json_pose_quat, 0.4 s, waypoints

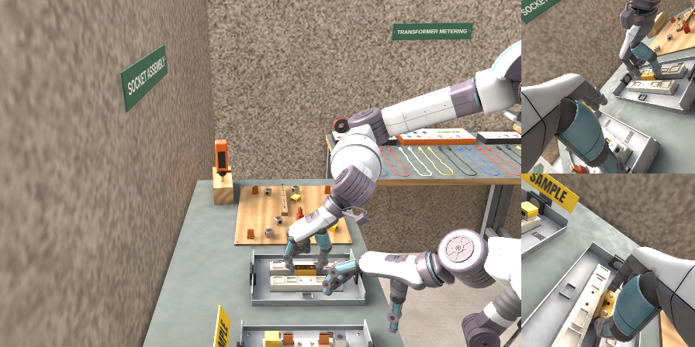R 671 124 900, 1 1 -100, 99 11 1, 32, tips 22 22 153, 22 93 155, 9 56 79. L 557 345 971, 31 -4 -95, -84 45 -30, 119, tips 21 14 152, 30 -130 154, 6 -130 154. Base. Camera 698 1068 1592, 9 -91 -41, -100 -9 -1
{"right": {"position": [0.671, 0.124, 0.900], "rotation": [0.002, 0.666, 0.746, 0.006], "gripper": 0.032, "thumb": [0.022, 0.022, 0.153], "index": [0.022, 0.093, 0.155], "middle": [0.009, 0.056, 0.079]}, "left": {"position": [0.557, 0.345, 0.971], "rotation": [0.126, -0.515, 0.842, -0.099], "gripper": 0.119, "thumb": [0.021, 0.014, 0.152], "index": [0.030, -0.130, 0.154], "middle": [0.006, -0.130, 0.154]}, "base": [0.000, 0.000, 0.000]}

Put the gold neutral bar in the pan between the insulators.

{"right": {"position": [0.673, 0.125, 0.892], "rotation": [0.003, 0.665, 0.746, 0.006], "gripper": 0.017, "thumb": [0.023, 0.034, 0.151], "index": [0.023, 0.081, 0.153]}, "base": [0.001, -0.001, 0.000]}
